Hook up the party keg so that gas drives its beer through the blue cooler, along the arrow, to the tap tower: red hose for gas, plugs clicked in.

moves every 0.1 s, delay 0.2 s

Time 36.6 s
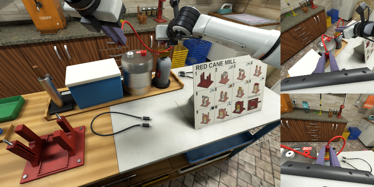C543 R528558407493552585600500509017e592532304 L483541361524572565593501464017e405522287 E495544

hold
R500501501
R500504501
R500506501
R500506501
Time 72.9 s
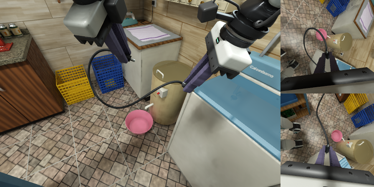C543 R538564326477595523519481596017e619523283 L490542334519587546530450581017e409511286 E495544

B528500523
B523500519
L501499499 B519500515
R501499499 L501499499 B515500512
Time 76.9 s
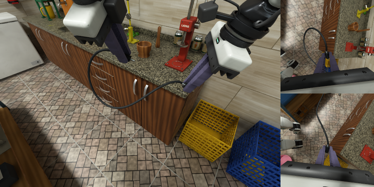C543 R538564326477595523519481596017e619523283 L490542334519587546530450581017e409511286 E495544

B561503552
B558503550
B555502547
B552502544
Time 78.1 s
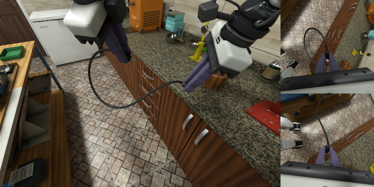C543 R538564326477595523519481596017e620523282 L490542334519587546530450581017e410511286 E495544

L501500500 B515500513
B510500509
R501499499 B505500505
B503500502
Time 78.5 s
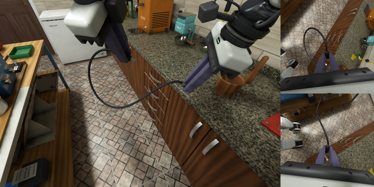C543 R538564326477595523519481596017e620523282 L490543334519587546530451581017e410511286 E495544

B504500502
B509500504
B515500507
B521500510
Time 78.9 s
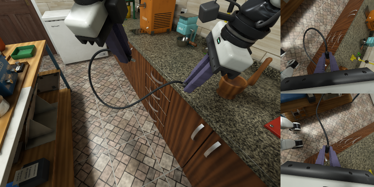C543 R538564326477594523519481596017e620523283 L490542334519587546530450581017e410511287 E495544

B527501513
B532501515
B536501518
B540500520
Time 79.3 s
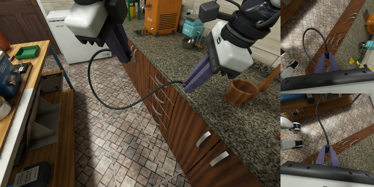C543 R538564326477595523519481596017e620523283 L490542334519587546530450581017e410511286 E495544

B544501522
B548501524
L499500500 B553501526
L499500500 B557501528
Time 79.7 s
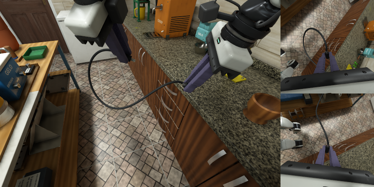C543 R538564326477595523519481596017e620523283 L490542334519587546530450581017e410511286 E495544

B559502529
R499500501 B562502531
R499500500 B565502532
B568502533
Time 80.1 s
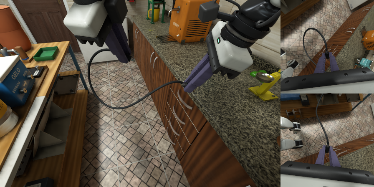C543 R538564326477595523519481596017e619523283 L490542334519587546530450581017e409511286 E495544

B569502534
B570502535
B572502536
B573503536
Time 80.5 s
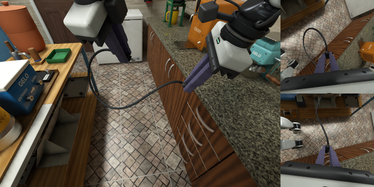C543 R538564326477595523519481596017e619523283 L490542334519587546530450581017e409511286 E495544

B573503536
B573502536
B572502536
B571502535
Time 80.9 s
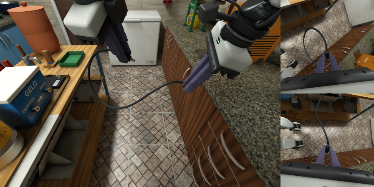C543 R538564326477595523519481596017e620523283 L490542334519587546530450581017e410511286 E495544

B570502534
B569502534
B567502533
B564502532
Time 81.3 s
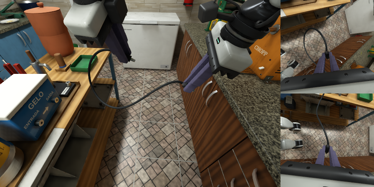C543 R538564326477595523519481596017e619523283 L490542334519587546530450581017e409511286 E495544

B561502530
B558502529
B555502527
B551501525
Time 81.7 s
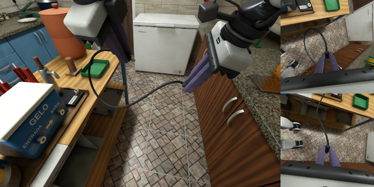C543 R538564326477595523519481596017e619523283 L490542334519587546530450581017e409511286 E495544

B547501523
B543501521
B539500519
B534500517
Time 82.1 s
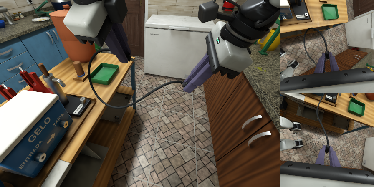C543 R538564326477595523519481596017e619523283 L490542334519587546530450581017e409511286 E495544

B529500515
B524500512
B519500509
B513501506
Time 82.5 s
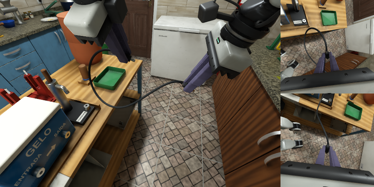C543 R538564326477595523519481596017e620523282 L490542334519587546530450581017e410511286 E495544

B508500504
hold
hold
hold
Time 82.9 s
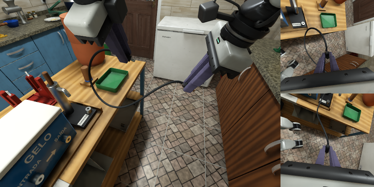C543 R538564326477595523519481596017e620523283 L490542334519587546530450581017e410511286 E495544

L500500500
R500500500
hold
hold
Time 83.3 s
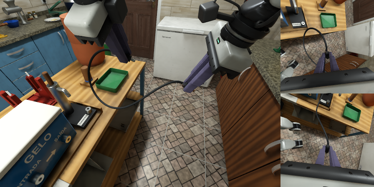C543 R538564326477595523519481596017e620523283 L490542334519587546530450581017e410511286 E495544

hold
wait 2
R497501501 L499501497
R493503501501501500500 L498502493500501500500
R484508503503502501500 L495505484499503499500
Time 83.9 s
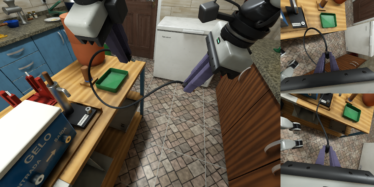C543 R538564326477595523519481596017e619523283 L490543334519587546531450581017e409511286 E495544

R473513506504502502500 L492508474498506498500
R461518509505503502500 L490511462496507496500
R452521511507504503500 L489513453493508494500
R449520512507505505500 L491511451489508492500
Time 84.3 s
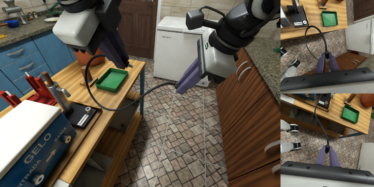C543 R529569328476593528522477595016e613524289 L488545325524587543534451580017e401515283 E495544

R450518513507504507500 L495508453485507490500
R454516513506503509500e475508517 L499505458481506489500
R457514512504502511500 L502502463477505489500
R459512512503501512500 L504499470475504491500
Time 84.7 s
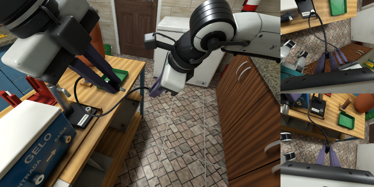C543 R507578333472588538530470591017e599527300 L485550304539588525537460584017e390523277 E495544

R460511511502500513500 L505499476475503494500
R459512510501499516500 L505501482476502497500
R457513510501499518500 L503503488477501499500
R452516510500498520500 L500508493481501502500
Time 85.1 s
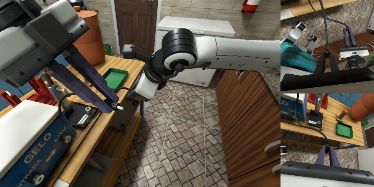C543 R489583338457580541536473589017e592535304 L487549292551586491538488592017e391529278 E495544

R447518510499496522500e486537502 L496513496485501505500
R445520509500496522500e483541500 L493519499491500506500
R446522508500496521500e477544498 L490523502497499505500
R447524507500495520500e473543496 L487526503502498504500
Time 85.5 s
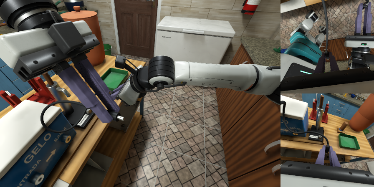C543 R467591342433564538538486591017e584551305 L486554289547582467539514591017e394533281 E495544

R450523507500496518500e470539494 L486526504505498503500
R459520506500497515500e471530494 L487523503505498502500
R469515505500498511500 L490518502504499502500
R482510503500499507500 L494512501503499501500
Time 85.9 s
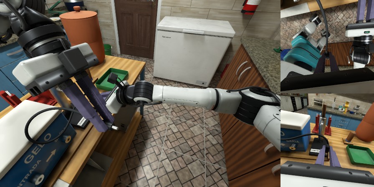C543 R444601344416544532534497594017e572566303 L480565290543585471536513592017e389537277 E495544

R492505502 L497506501502500500500
R497501502501500501500 L498502501501500500500
R499500501
R501500501500500500500
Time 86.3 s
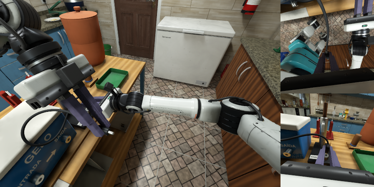C543 R436605345412536531533500594017e567570302 L478570291543587475535510593017e387538275 E495544

hold
hold
hold
R500501500
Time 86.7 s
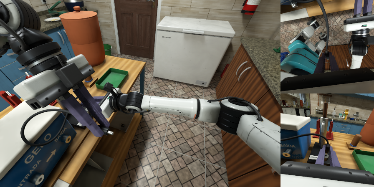C543 R437605345412536531533500595017e567570302 L478570291543587475535510593017e387538275 E495544

R499504500
R499506501
R499505501
R499505500
R499506500
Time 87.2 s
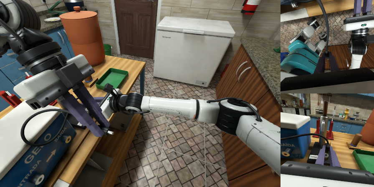C543 R436606345412536531533500594017e566570302 L478570291543587475535510593017e387538275 E495544

R499506501
R500506501
R500506500
R500505500
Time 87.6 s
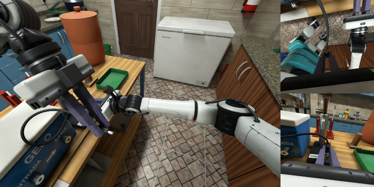C543 R436609346412536531533500594017e565571302 L478570291543587475535510593017e387538275 E495544

R500506500
R501507501
R501508501 L500500500
R501510501
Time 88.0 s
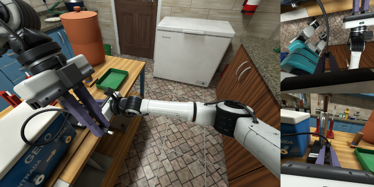C543 R436611346412535530533500595017e565572301 L478570291543587475535510593017e387538275 E495544

R501510501
R501512501
R501514501
R500516501
